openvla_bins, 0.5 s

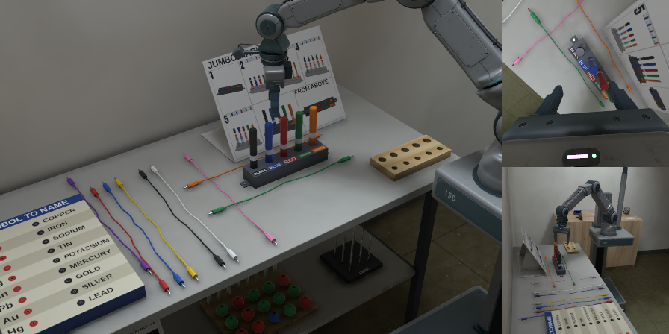R 59 -163 1658, 2 82 57, -4 -57 82, 80. Base. Camera 1055, -2 -82 -58

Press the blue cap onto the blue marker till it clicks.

136 123 107 128 128 128 186 128 128 128
